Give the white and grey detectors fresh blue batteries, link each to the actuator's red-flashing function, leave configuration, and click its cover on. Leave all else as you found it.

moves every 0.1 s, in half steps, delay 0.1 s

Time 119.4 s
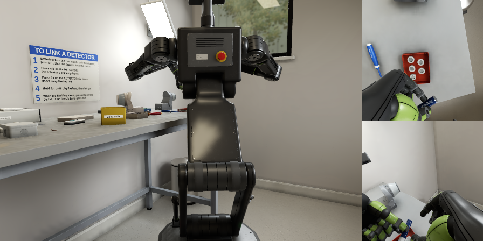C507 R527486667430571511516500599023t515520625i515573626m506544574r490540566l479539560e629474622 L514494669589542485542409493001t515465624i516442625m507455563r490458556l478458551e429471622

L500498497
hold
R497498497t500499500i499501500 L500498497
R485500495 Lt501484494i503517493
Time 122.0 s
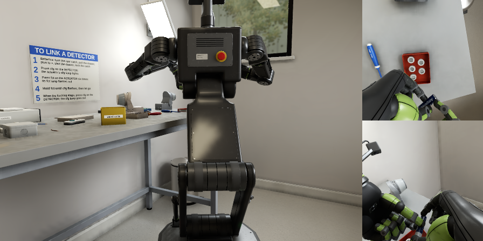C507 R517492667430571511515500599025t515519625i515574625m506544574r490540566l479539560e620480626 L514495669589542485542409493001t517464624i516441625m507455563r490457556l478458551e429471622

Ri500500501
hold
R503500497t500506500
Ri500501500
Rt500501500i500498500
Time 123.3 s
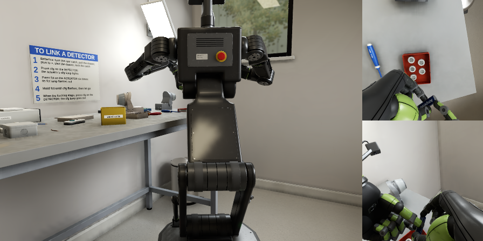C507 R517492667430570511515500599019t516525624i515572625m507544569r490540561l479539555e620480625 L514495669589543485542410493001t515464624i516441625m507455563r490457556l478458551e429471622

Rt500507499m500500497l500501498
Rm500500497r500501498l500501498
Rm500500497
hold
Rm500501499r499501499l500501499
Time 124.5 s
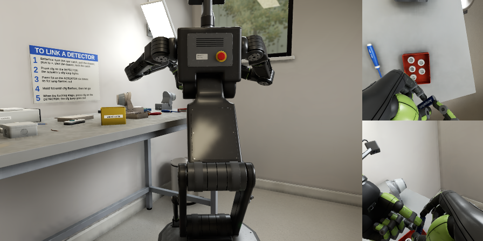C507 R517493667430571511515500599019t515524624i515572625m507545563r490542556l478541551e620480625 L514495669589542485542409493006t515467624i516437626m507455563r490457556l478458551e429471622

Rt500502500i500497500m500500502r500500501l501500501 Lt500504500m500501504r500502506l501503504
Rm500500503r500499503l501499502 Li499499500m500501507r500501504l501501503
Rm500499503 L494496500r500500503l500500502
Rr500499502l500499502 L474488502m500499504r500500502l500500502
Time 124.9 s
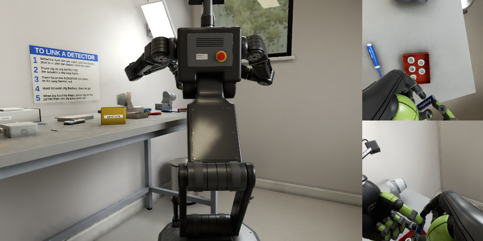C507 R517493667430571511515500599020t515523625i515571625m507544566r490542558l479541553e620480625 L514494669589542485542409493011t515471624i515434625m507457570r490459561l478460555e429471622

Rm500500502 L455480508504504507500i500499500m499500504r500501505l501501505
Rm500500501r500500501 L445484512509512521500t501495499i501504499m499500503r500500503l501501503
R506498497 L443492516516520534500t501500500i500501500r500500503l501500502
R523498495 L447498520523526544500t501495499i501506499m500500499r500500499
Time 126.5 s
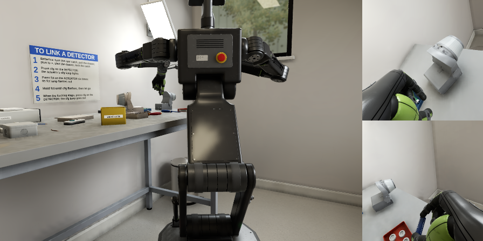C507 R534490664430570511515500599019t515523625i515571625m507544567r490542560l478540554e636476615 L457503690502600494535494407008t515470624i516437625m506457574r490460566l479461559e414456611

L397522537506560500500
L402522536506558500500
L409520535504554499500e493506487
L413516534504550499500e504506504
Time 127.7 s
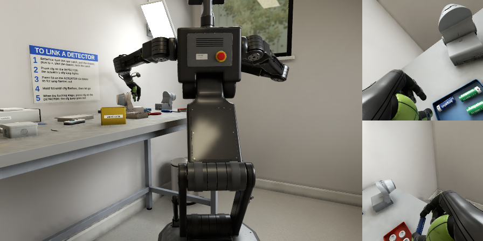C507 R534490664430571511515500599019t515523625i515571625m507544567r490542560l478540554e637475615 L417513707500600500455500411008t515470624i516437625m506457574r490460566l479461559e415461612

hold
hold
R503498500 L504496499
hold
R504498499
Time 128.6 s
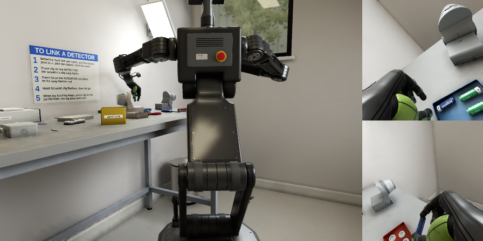C507 R535490664430571511515500599019t515523625i515571625m507544567r490542560l478540554e637475615 L417513707500600501455500411008t515470624i516437625m506457574r490460566l479461559e415461612

L520528475
L520532478
L513530485
L507524493
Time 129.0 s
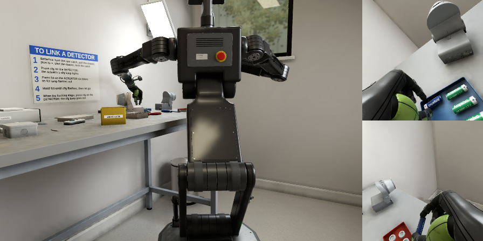C507 R535490664430571511515500599019t515523625i515571625m507544567r490542560l478540554e637475615 L421521702500600500454500411008t515470624i516437625m506457574r490460566l479461559e412464607

L503522497
L502518496
L499510487
L492502477
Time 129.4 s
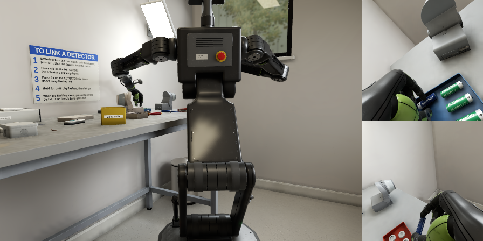C507 R535490664430571511515500599019t515523625i515571625m507544567r490542560l478540554e637475615 L421525702500600500454500411008t515470624i516437625m506457574r490460566l479461559e412466607

R502498496 L489498471
L491496473
L495488483
L497478494
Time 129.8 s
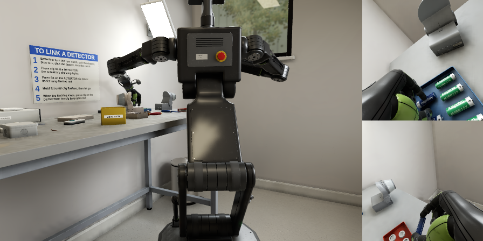C507 R535490664430571511515500599019t515523625i515571625m507544567r490542560l478540554e637475615 L418525696500600500454500411008t515470624i516437625m506457574r490460566l479461559e408466602

L498472507
L495474515
L494476520
L494478517
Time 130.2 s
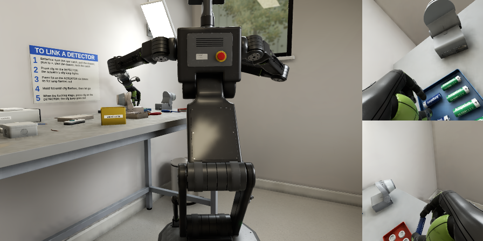C507 R535490664430571511515500599019t515523625i515571625m507544567r490542560l478540554e637475615 L417520699500600500454500411008t515470624i516437625m506457574r490460566l479461559e409465603

hold
L501494501
hold
hold
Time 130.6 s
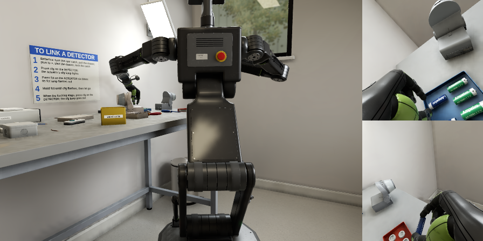C507 R535490664430571511515500599019t515523625i515571625m507544567r490542560l478540554e637475615 L416519701500600500454500411008t515470624i516437625m506457574r490460566l479461559e411464606

L513508496499502501500
L521520496
L521526496501502501500
L516522496
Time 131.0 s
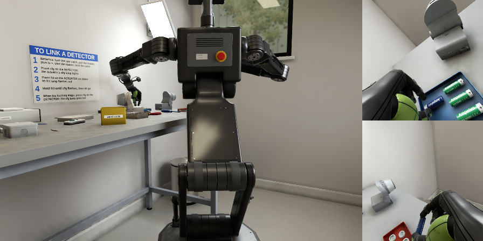C507 R535490664430571511515500599019t515523625i515571625m507544567r490542560l478540554e637475615 L419522701500600499453499412008t515470624i516437625m506457574r490460566l479461559e411465606

L507512496500502500500
hold
hold
Lt500501500
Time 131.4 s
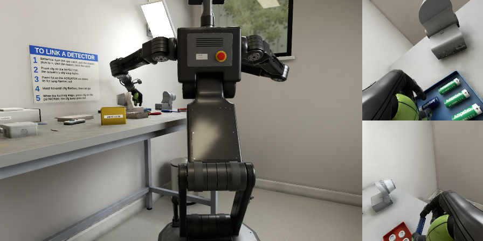C507 R535490664430571511515500599019t515523625i515571625m507544567r490542560l478540554e637475615 L420525701500600499452499412008t515470624i516437625m506457574r490460566l479461559e412466606

L501500499
L501506499
L503508497
L503508497e503500506
L503508497e503500503
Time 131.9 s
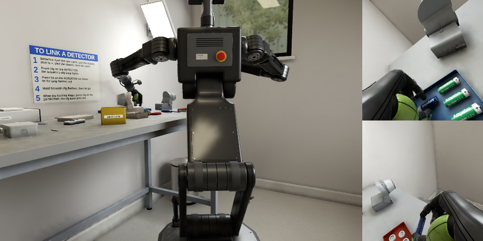C507 R535490664430571511515500599019t515523625i515571625m507544567r490542560l478540554e637475615 L420526701500600499452499412009t515470624i516437625m506457574r490460566l479461559e412467606

L501504499e503500503
L503502497
L501500499
L501502499
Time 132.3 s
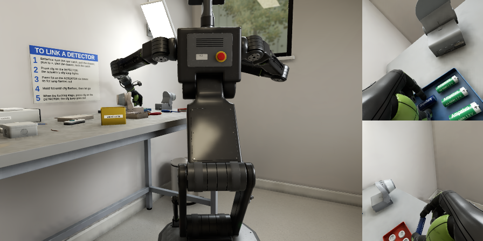C507 R535490664430571511515500599019t515523625i515571625m507544567r490542560l478540554e637475615 L420528701500600499452499412009t515470624i516437625m506457574r490460566l479461559e412467607

L501502499
L503496497
hold
Li499499500
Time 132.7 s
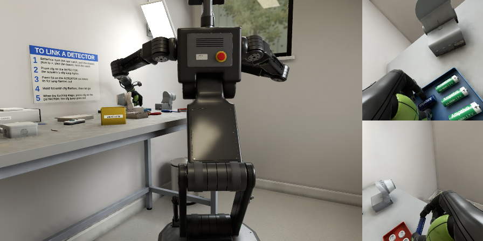C507 R535490664430571511515500599019t515523625i515571625m507544567r490542560l478540554e637475615 L420528701500600500452499412009t515470624i516437625m506457574r490460566l479461559e412467607

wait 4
Lt500495500i500504500
hold
hold
Lt500496500i500504500
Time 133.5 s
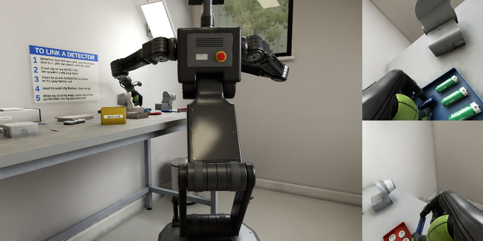C507 R535490664430571511515500599019t515523625i515571625m507544567r490542560l478540554e637475615 L420528701500600499452499412004t515467624i515439625m506457574r490460566l479461559e412467607

Lt500498499i500502499
Lt501492497i502508497m500500498r500500498l500500499
Lt501485495i502514495m500500497r500500497l501500497
L501496499t502484494i503515494m500500497
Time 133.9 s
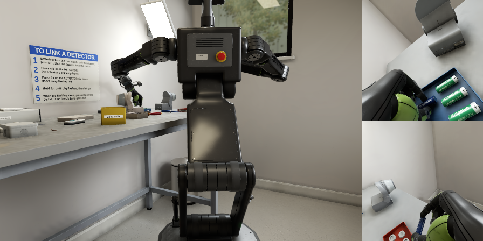C507 R535490664430571511515500599019t515523625i515571625m507544567r490542560l478540554e637475615 L420528701500600499452499412001t515465624i516441625m506456573r490460564l479461558e412467607

Lm500500497r500500497l501499497
L503492497m500500497r500500497
L503486497m500500497r500500497l500500498
L501476499t502485495m500500497r500500497l500500498
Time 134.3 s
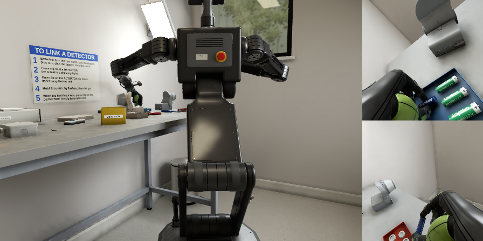C507 R535490664430571511515500599019t515523625i515571625m507544567r490542560l478540554e637475615 L420528701500600499452499412000t515464623i517442625m506456569r490460561l479460555e412467607

L501466499
L503460497m500500497r500499497l500499498
L503460497
L503474497m500500497l500499498
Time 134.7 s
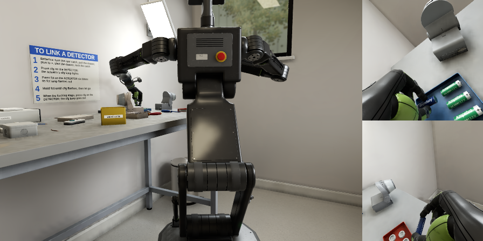C507 R535490664430571511515500599019t515523625i515571625m507544567r490542560l478540554e637475615 L420521701500600500452499412000t515464624i517442625m506456566r491459558l479460553e411465606

Lr499499499
L501496499
Lm500499498r499499499l500499499
R506498500 L501492499
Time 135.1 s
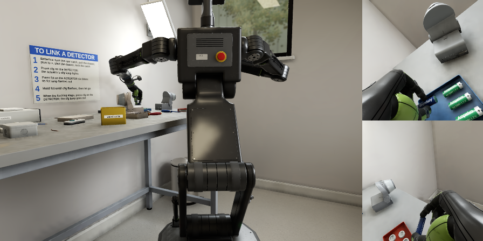C507 R535490664430571511515500599019t515523625i515571625m507544567r490542560l478540554e637475615 L420519701500600499452499412000t515464624i517442625m506456564r490458557l478459551e411464606

R518506510500504500500 L503472497
R536514523500508500500 L506448497500498500500
R556522538500512500500 L516424496500494500500
R571530551500516500500 L531412495500486500500
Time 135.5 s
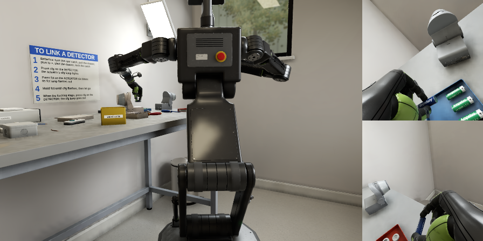C507 R542493670431571515521500598019t515523625i515571625m507544567r490542560l478540554e640476611 L421509700500600500454499411001t515464624i517442625m506455562r490458556l478458551e409460605

R578534555500518500500 L565434490497470500500t503485495r500499500e489466488
R575532555500518500500 L595464486497456500500
R571532554500516500500 L611478485497448500500
R570530552500516500500 L615480484496446498500
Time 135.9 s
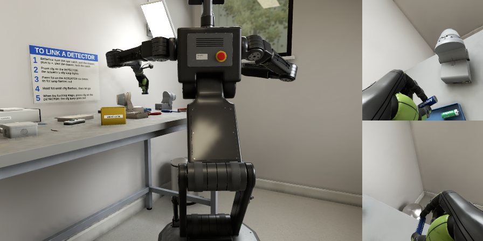C507 R558501683433571523533500594019t515523625i515571625m507544567r490542560l478540554e645476605 L439499698499600498482498402001t516464624i517442625m506455562r490457556l478458551e408454604

R560524542500514500500e510494490 L618480484496444498500
R542516529501510499500 L618480484496442498500
R524508516501506499500 L619480486496440498500e563484575
L619480486496440498500
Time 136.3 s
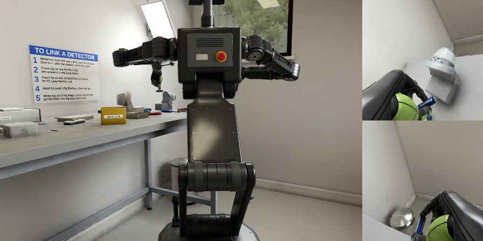C507 R568505690435571528540500592019t515523625i515571625m507544567r490542560l478540554e647475603 L462496695501600495520495402001t516464624i517442625m506455562r490457556l478458551e414453612

L616480485496442498500
L612480484493444496500
L602482485488448487500
L591484488485454478500e580496543
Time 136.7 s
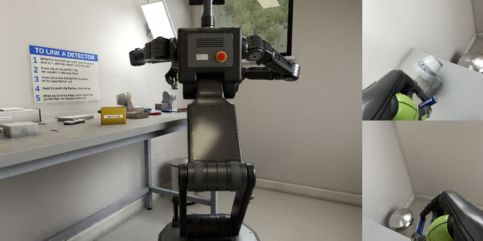C507 R568506690436571529541500591019t515523625i515571625m507544567r490542560l478540554e647475603 L488492691507599492559490420001t516464624i517442625m506455562r490457556l478458551e433450628

L578486489482460470500e564502530
L568488490480464461500e546508519
L560492490477468456500
L555492491477470453500
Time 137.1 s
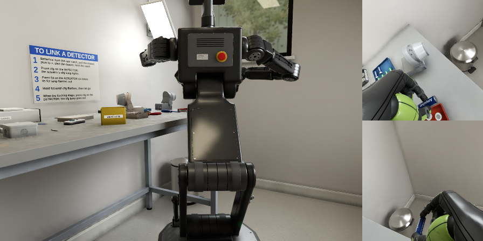C507 R568506690436571529541500591019t515523625i515571625m507544567r490542560l478540554e647475603 L508489688539590482574458447001t516464624i517442625m506455562r490457556l478458551e449452636

L555492491477472453500t504485495i501514495
L555494491477472453500
L557494490477472453500
L557494487477472453500
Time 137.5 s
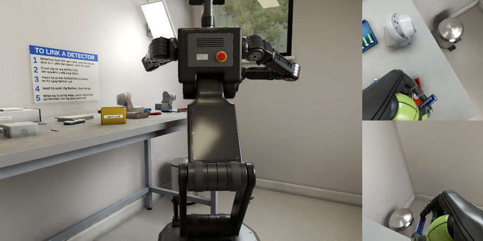C507 R568506690436571528541500591019t515523625i515571625m507544567r490542560l478540554e647475603 L522487686572566480561426473001t518464624i516441625m506455562r490457556l478458551e452459636

L550496488478474457500t500486495
L541496491482478464500
L524496493489486477500
hold
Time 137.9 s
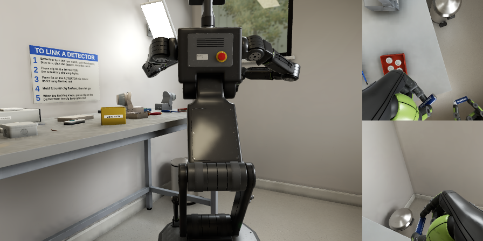C507 R568506690436571529541500591019t515523625i515571625m507544567r490542560l478540554e647475603 L532485685589544485543410493001t518464624i516441625m506455562r490457556l478458551e453465635

L500498497
hold
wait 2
L496498498t499486495i503516494
R494496497 L494498497501500499500
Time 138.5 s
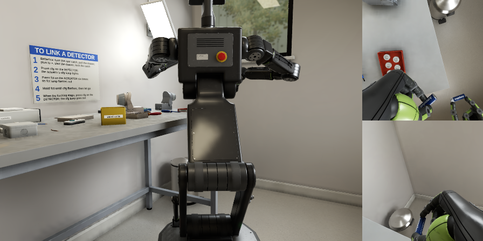C507 R568506690436571529541500591019t515523625i515571625m507544567r490542560l478540554e647475603 L533485685589542485542409494001t518464624i516441625m506455562r490457556l478458551e453467635

hold
hold
L497498497
hold
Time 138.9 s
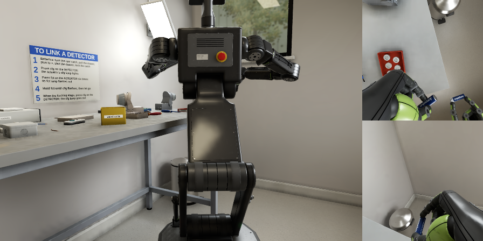C507 R568505690436571529541500591019t515523625i515571625m507544567r490542560l478540554e646475603 L532485685590542485541409493001t516464624i516441625m506455562r490457556l478458551e452467635

B500500501
B498500506
B494501516
B490502527
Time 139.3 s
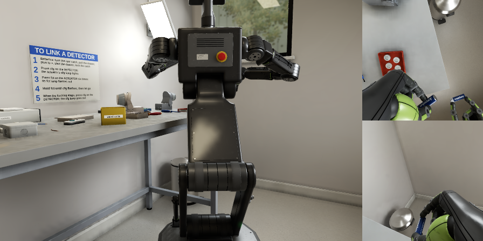C507 R566506690435571528539500592019t515523625i515571625m507544567r490542560l478540554e645475605 L531486685590542487542409494001t516464624i516441625m506455562r490457556l478458551e450467632

B487503537
B483503546
B480503554
B478503561
